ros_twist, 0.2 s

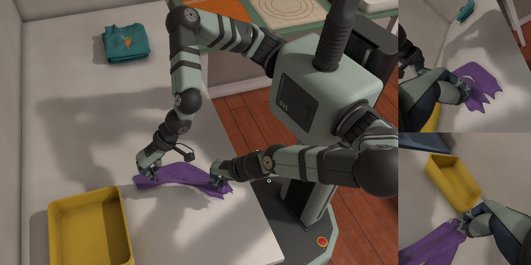R 547 -99 111, -1 0 -100, 99 -16 -1, 0, tips 13 33 105, 19 42 106, 4 42 106, -11 38 103. L 382 27 112, 1 0 -100, -37 93 0, 0, tips 11 -41 102, 17 -35 103, 3 -41 106, -11 -39 102. Base. Camera 739 475 1001, -34 -55 -76, -85 53 0

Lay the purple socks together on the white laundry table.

right_twist: {linear: {x: -0.028, y: -0.103, z: 0.001}, angular: {x: 0.00, y: 0.00, z: 0.02}}
right_gripper: {position: 0.000}
right_thumb: {thumb_x: 0.000, thumb_y: 0.000, thumb_z: 0.000}
right_index: {index_x: 0.000, index_y: 0.000, index_z: 0.000}
right_middle: {middle_x: 0.000, middle_y: 0.000, middle_z: 0.000}
right_ring: {ring_x: 0.000, ring_y: 0.000, ring_z: 0.000}
left_twist: {linear: {x: -0.031, y: -0.106, z: 0.000}, angular: {x: 0.00, y: 0.01, z: 0.03}}
left_gripper: {position: 0.000}
left_thumb: {thumb_x: 0.000, thumb_y: 0.000, thumb_z: 0.000}
left_index: {index_x: 0.000, index_y: 0.000, index_z: 0.000}
left_middle: {middle_x: 0.000, middle_y: 0.000, middle_z: 0.000}
left_ring: {ring_x: 0.000, ring_y: 0.000, ring_z: 0.000}
cmd_vel: {linear: {x: 0.000, y: 0.000}, angular: {z: 0.00}}
